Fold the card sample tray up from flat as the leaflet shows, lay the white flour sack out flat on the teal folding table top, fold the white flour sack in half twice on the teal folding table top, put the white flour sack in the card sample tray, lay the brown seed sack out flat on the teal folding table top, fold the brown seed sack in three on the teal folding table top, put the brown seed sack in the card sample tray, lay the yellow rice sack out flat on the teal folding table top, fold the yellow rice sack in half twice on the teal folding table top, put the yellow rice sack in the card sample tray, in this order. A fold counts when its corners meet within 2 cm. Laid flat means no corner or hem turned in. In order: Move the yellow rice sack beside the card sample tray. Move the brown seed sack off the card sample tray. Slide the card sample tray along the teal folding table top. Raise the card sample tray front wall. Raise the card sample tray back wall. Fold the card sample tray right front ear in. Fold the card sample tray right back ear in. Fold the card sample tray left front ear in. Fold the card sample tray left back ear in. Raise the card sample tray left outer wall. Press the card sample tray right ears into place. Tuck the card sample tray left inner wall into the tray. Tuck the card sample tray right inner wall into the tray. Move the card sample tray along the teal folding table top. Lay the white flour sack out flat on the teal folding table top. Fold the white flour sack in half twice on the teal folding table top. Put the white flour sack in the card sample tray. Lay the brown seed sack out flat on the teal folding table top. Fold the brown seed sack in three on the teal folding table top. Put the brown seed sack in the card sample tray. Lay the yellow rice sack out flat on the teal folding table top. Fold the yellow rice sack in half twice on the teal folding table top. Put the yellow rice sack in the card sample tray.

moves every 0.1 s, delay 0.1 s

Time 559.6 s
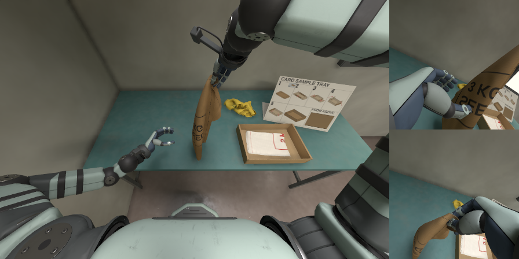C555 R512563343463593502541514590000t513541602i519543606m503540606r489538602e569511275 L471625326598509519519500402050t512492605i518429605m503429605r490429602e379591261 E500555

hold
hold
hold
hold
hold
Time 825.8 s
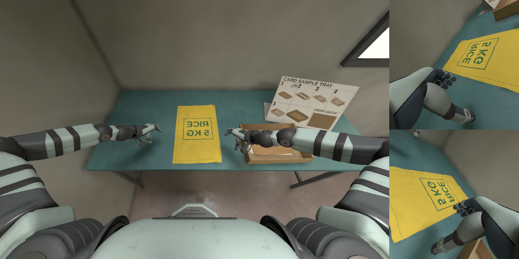C555 R547651337481598500457492590080t512493604i518585605m503586605r489586602e613567276 L442654343520598500458508410070t512502604i518420605m503419605r489419602e384569275 E500555

hold
hold
hold
R493511493498501497500t500503500i500497500m500498500r500497500 L513510489498499503500t500496500i500502500m500502500r500501500
R485522488497501493500t500506500i500494500m500494500r500494500 L526520479497499507500t500493500i500506500m500506500r500505500
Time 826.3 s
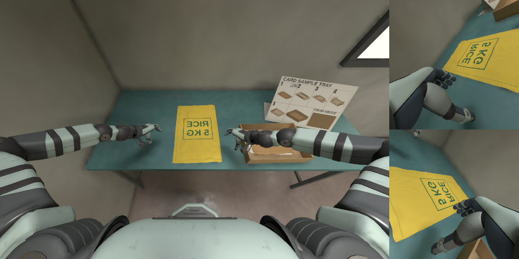C555 R547651337481598500457492590080t512493604i518585605m503586605r489586602e613567277 L442654344520598500458508410070t512502604i518420605m503419605r489419602e384569276 E500555

R482527487496501492500t500509500i500491500m500491500r500491500 L532524476496499508500t500490500i500509500m500509500r500508500
R483527488496502492500t500510500i500490500m500490500r500490500 L532525477496498508500t500489500i500510500m500510500r500510500
R483527487496502492500t500511500i500490500m500489500r500489500 L531525476496498508500t500494500i500505500m500510500r500511500
R483526487496501492500t500511500i500489500m500489500r500489500 L530524476496498508500t500495500i500505500m500505500r500505500
R483525487496501492500t500505500i500495500m500495500r500495500 L531523476496499508500t500499500i500501500m501500500r500505500e537513527
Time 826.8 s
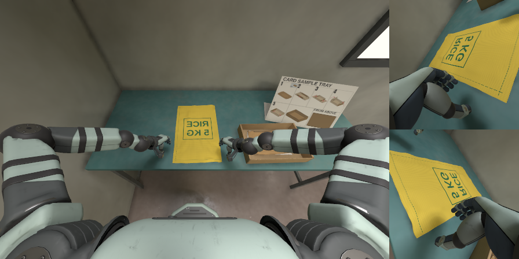C555 R538665331494600493460504591055t513505605i517572605m503574605r489573602e601570290 L457667332506600493461496408047t512490604i518431605m503431605r489430602e395572289 E500555

R484525488496502492500t500504500i500496500m500495500r500495500 L529523478496499508500t501488499i500507499m500502499e536517524
R489524492497501495500i500498500m500499500 L519523485497499505500t500499500i500501500m500502500r500501500e527518515
R494522495499500498500t501516497i500490498m500495499r500498500 L509522493t500498500i500502500m500501500r500501500
R498520497t500501500i500499500m500498500 L503520497500500501500t500502500m500501500
R499518497t500506499i500497500m500497500e496515501 L500518497t500501500m500501500
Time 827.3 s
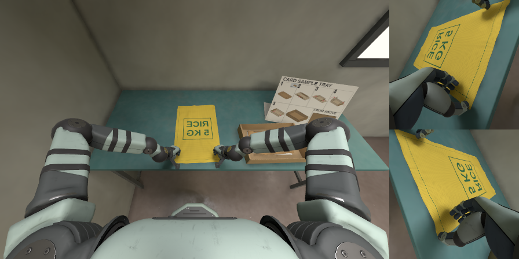C555 R532679326505599487462514592036t513515604i517563605m503566605r489565602e588577299 L469680323495599487463486408038t513485604i518435605m503434605r489435602e410580299 E500555

R496511493500500500500t499494501i500504501m500500501e498512500 L497511494500500500500
R493503488 L493504490
R492502483i500504501m500502501 L489503487
R491502483t500498500i501503500 L488503486i500499501
R491502483i501503500m501502500 L489504487
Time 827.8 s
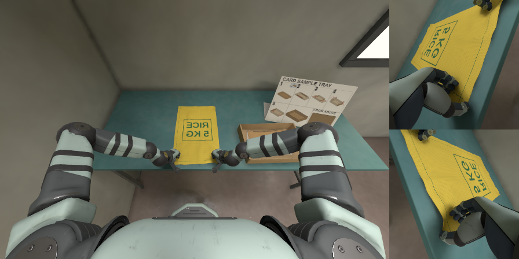C555 R529684323505599488462513592036t512515604i517563605m503564605r489565602e586582301 L467684321495599488463487408038t513486604i518436605m503436605r489435602e409583299 E500555

R493501484 L490502487m500499501
R496493489 L492495490i500501500
R499484495 L496486495
R500477499i500499500 L499478499m500501500
R500478498 L500477499
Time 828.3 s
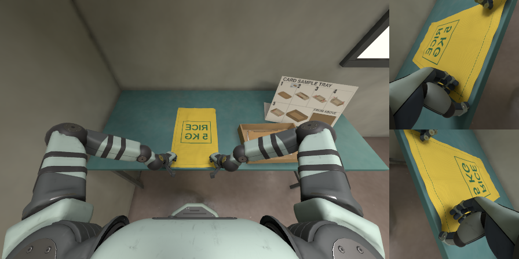C555 R527680316505599488462514592039t512514604i518566605m504565605r489565602e586580301 L464681316495599487463486408039t513486604i518435606m503434606r489435602e406580296 E500555

R501486498m499499500 L500486498
L500495499
R500499500
hold
hold
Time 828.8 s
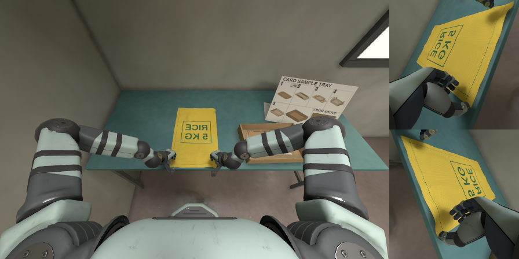C555 R527674316505599487462514592038t512514604i518565605m503564605r489565602e586576301 L464675316495599487463486408038t513486604i518435605m503435606r489435602e404576296 E500555

hold
R500500500 L501500499
L501500500
R500501500 L501500500
hold
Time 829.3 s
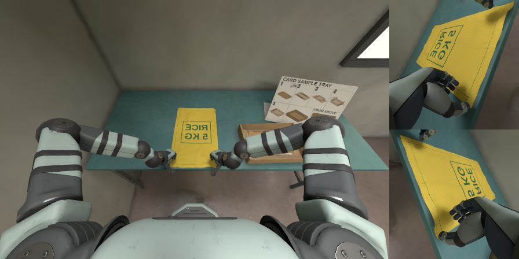C555 R527675317505599487462514592038t512514604i518565605m503564605r489565602e586576301 L464675316495599487463486408038t513486604i518435605m503435606r489435602e405576296 E500555

hold
L500500499
R503494504 L502496504501502500500t500501501i500499500m500499500r500499500
R512485515502500501500e515490492 L506488515503505499500e498496499
R519477524503500501500e522485487 L509482523505508497500t500501500e496493498
R522475526503500501500 L510481525505509497500
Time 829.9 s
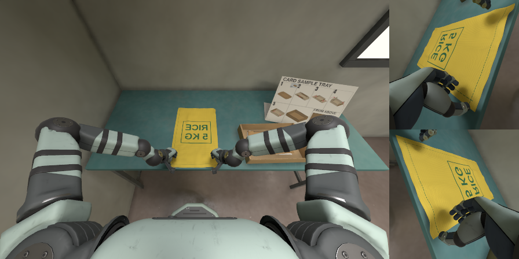C555 R529672320505599488462513592038t512514604i518565605m503564605r489565602e589574299 L466673320495599489460488409040t512487605i518435605m503435606r489435602e405575296 E500555

R518480521503500501500 L508484520504507498500
R509490510 L504491510503504499500
hold
hold
L499500499
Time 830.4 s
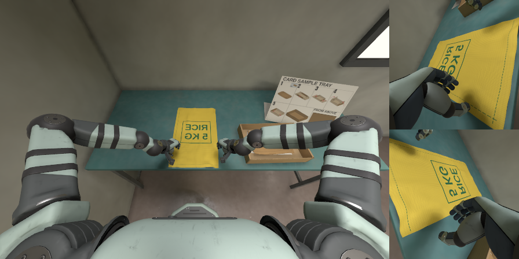C555 R536664329503600492462509592038t512514604i518565605m503564605r489565602e596568295 L468667328497600496450495413040t512487604i518434605m503434606r489434602e404571296 E500555

hold
hold
B505500500
B514499499
B525499499
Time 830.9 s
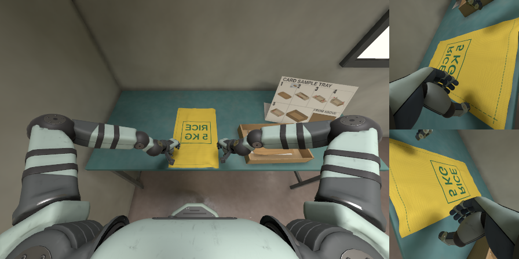C555 R536664330503600492462508592038t512514604i518565605m503564605r489565602e596568295 L468667329498600496451495413041t512487604i518434605m503434606r489434602e404571297 E500555

B534499499
B540499498
B545498498
B547498498
B545498498
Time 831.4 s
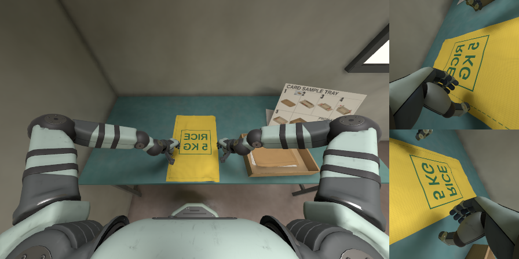C555 R536664329503600492462509592038t512514604i518565605m503564605r489565602e596568292 L469667329498600496451495413041t512487604i518434605m503434606r489434602e404571293 E500555

B541499498
B534499498
B525499499
B515499500
hold
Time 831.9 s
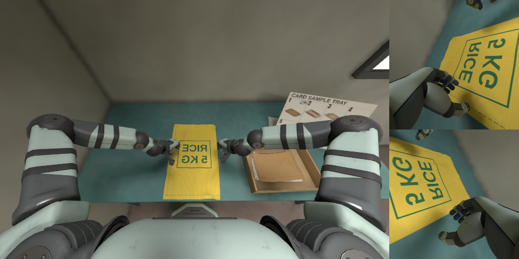C555 R536664328503600492462509592038t512514604i518565605m503564605r489565602e596568292 L468667327497600495451495413041t512487604i518434605m503434606r489434602e404571293 E500555

hold
hold
hold
hold
hold
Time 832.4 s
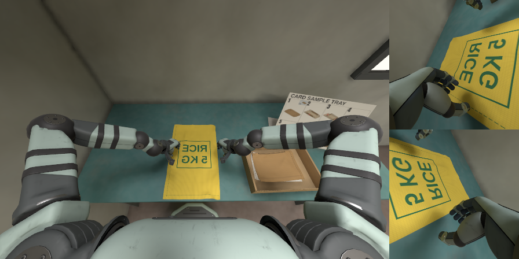C555 R536664329503600492462509592038t512514604i518565605m503564605r489565602e596568295 L468667329498600496451495413041t512487604i518434605m503434606r489434602e404571297 E500555

hold
hold
hold
hold
R495504519501510500500t500499500m500501500r500501500 L499502517500503500500
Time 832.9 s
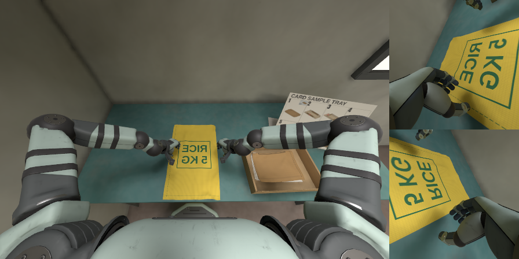C555 R536664329503600492462509592038t512514604i518565605m503564605r489565602e596568295 L468667328498600496451495413041t512487604i518434605m503434606r489434602e404571296 E500555

R491510539502520500500 L498506536500506500500
R488512547502524500500i500501500 L497507544500507500500
R488511548503524499500e458517521 L496507542500507500500
R489510546503524499500e459522517 L497505540500507500500
R490510544503524500500e455522514 L497505540501506500500
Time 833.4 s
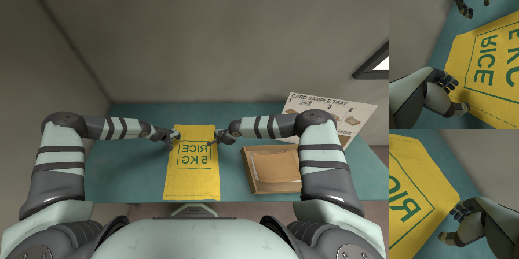C555 R531669350501600494499506600039t512513604i518566605m503565605r489566602e580573303 L467670347497600495441494419041t512487604i518434605m503434606r489434602e410572298 E500555

R490510544503523500500e450523511 L498504540501506500500
R490510542503522499500 L498506537500506500500
R491508534503519499500 L498504531501505500500
R493507526502514500500 L498504523501504500500
R495506522502512500500 L499502519500503500500
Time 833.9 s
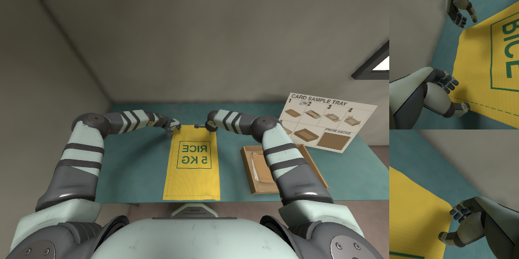C555 R525675372500600498538502592040t512513604i518566605m503565605r489566602e555585308 L465674367497600496433495426041t512487604i518434605m503434606r489434602e421579303 E500555

R497507517502510499500 L500501515500503500500
R499511509 L500500508
R500514503501501500500
R499515501 L500499499
R501513498
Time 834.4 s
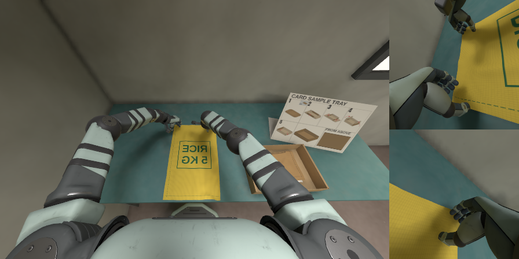C555 R524681379500600500548500587040t512513604i518566605m503565605r489566602e536596303 L465674373497600496430495428041t512487604i518434605m503434606r489434602e428583305 E500555

R502506496
hold
hold
hold
Rt501500500i499500500m501501501
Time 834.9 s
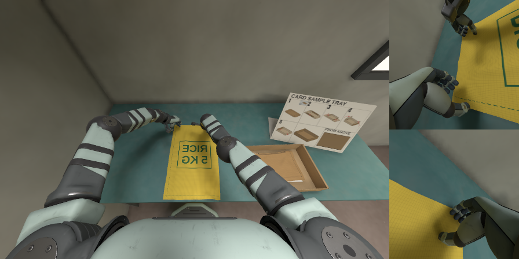C555 R524684380500600501548499588039t512513604i518565605m503565605r489566602e528602299 L465674374497600496431495428041t512487604i518434605m503434606r489434602e428583305 E500555

Ri499499501m501500501r500499500
Rt500504500i500496500m500496500r500496500
Rt500508500i500495500r500495500
Rt500505500i500495500m500495500r500495500
Rt500504500i500495500m500496500r500495500
Rt500504500i500495500m500496500r500495500
Ri500495500m500496500
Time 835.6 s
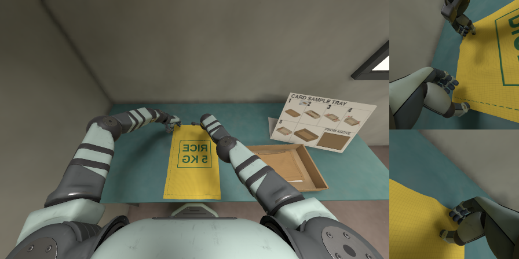C555 R524684380500600501548499588030t512518604i518561605m503559605r489560602e528602299 L465674374497600496431495428041t512487604i518434605m503434606r489434602e428583305 E500555

Rt500504500
Rt501505499i500497499m500499500r500497500
Rt502521494i500488497m500495499r500495500
Rt504533486i499481493m500491496r500495500
Rt503526488i499484494m500492497r500496500
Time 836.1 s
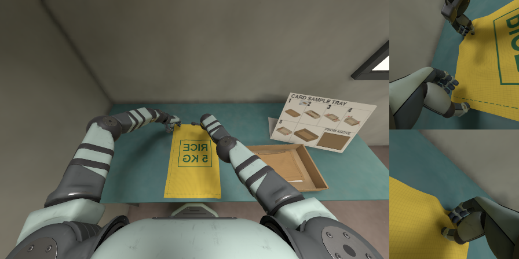C555 R524684380500600501548499588015t513526603i518553604m503554604r489554602e528602299 L465674374497600496431495428041t512487604i518434605m503434606r489434602e428583305 E500555

Rt502511496i500492498m500496500r500496500
Rt501504499i500495499m500499501
Rt501500501i500497500r500497500
Rt500499501i500498500m500499501r500496500
Rt500497502i500499501m500500501
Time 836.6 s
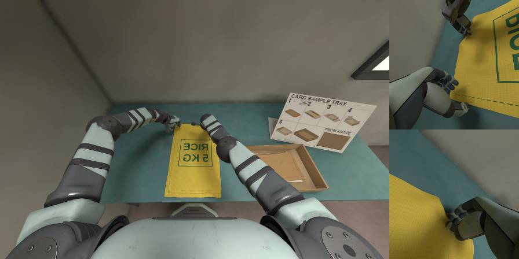C555 R524684380500600501548499588000t513535601i517548604m503549604r489548602e528602299 L465674374497600496431495428041t512487604i518434605m503434606r489434602e428583305 E500555

Rt500496502
hold
Rm500500501r500498500
Rt500498501
Ri501501501
Rt500502499i500499500m500499500
Rt502516494i500492497m500495499r500499500e506500502
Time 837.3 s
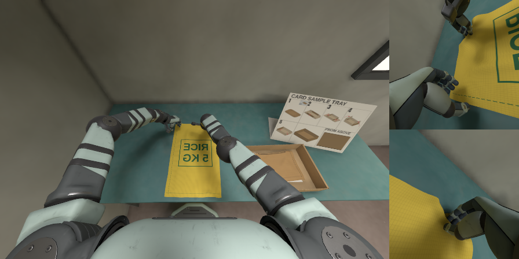C555 R524684380500600501548499588003t513531604i517546605m503548605r489544602e528602299 L465674374497600496431495428041t512487604i518434605m503434606r489434602e428583305 E500555

Rt504529484i499483492m501491496
Rt506536476i499479488m501489494
Ri499478488r500499500
Rm500490495e506500502
Rt506535476m499489495r500499500
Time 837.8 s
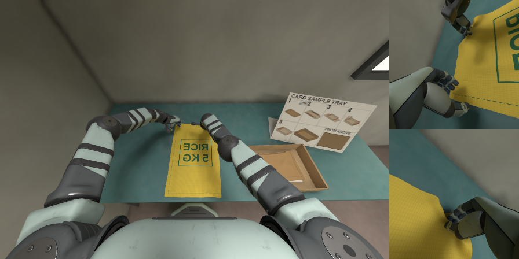C555 R524684380500600501548499588000t513535603i517545604m505545604r489542602e529601300 L465674374497600496431495428041t512487604i518434605m503434606r489434602e428583305 E500555

Ri499477487r500499500
Rt506536475i499476487r500498500e506500502
R503500496m503490495
hold
Rt506537475
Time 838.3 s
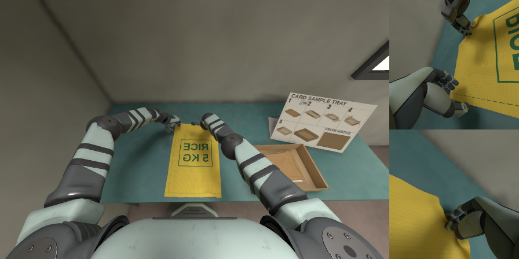C555 R524684380500600500548500588000t513534603i517546605m501543604r489541602e532600301 L465674374497600496431495428041t512487604i518434605m503434606r489434602e428583305 E500555

Ri498475486r500499500
Rm503490494
Rm503489494
Rt506538474
R502500496
Rt506538474
hold
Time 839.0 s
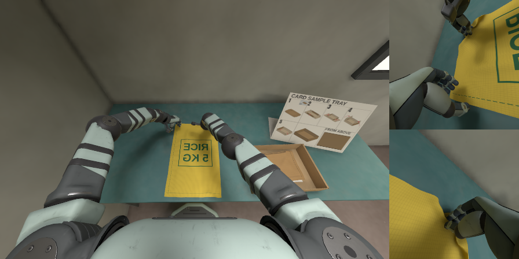C555 R524684380500600500548500588000t513534603i518545605m503544604r489540602e532600301 L465674374497600496431495428041t512487604i518434605m503434606r489434602e428583305 E500555

hold
R500494495e504493503
R500489493e511486508
R502485493
R501483493
R499482494
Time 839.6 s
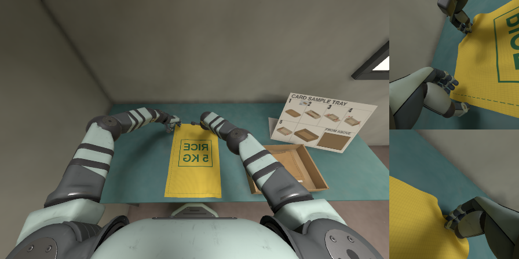C555 R523681378500600500548500588000t514534603i518546605m503544604r489540602e537595304 L465674374497600496431495428041t512487604i518434605m503434606r489434602e428583305 E500555

R499483495
R499489496
hold
hold
hold
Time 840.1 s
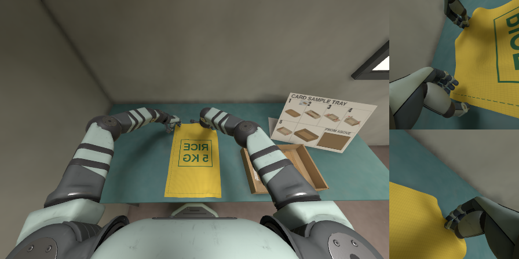C555 R522674377500600500548500588000t514534603i518546605m503544604r489540602e542590306 L465674374497600496431495428041t512487604i518434605m503434606r489434602e428583305 E500555

hold
hold
R502498497
hold
hold
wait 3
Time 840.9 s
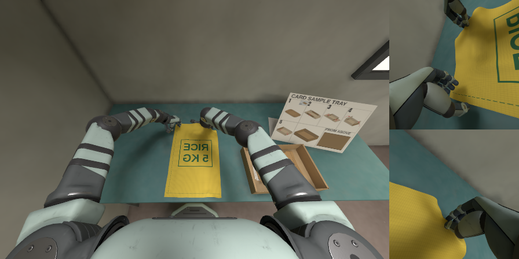C555 R522674377500600500548500588000t514534603i518546605m503544604r489540602e542589306 L465674374497600496431495428041t512487604i518434605m503434606r489434602e428583305 E500555

R501497498507500496500 L504497502501509500500
R501494497515500492500 L508496506502517499500
R501493497517500491500 L510495507502520498500
R501494498517500491500 L509495507502520498500
R500497497513500493500 L506496505501516498500
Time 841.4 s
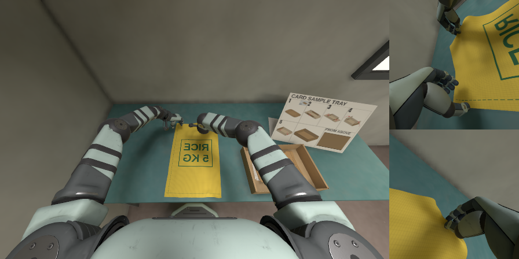C555 R523672377511597520547477585000t513535603i518546605m503544604r489540602e543589307 L468673377498600499415498447041t512487604i518434605m503434606r489434602e433587305 E500555

R499500495510500494500 L504497501501510499500e537540490
R498504494506500496500 L503496497501505499500e526531489
R496508493 Le512515494
R495510492501501500500
R494510492
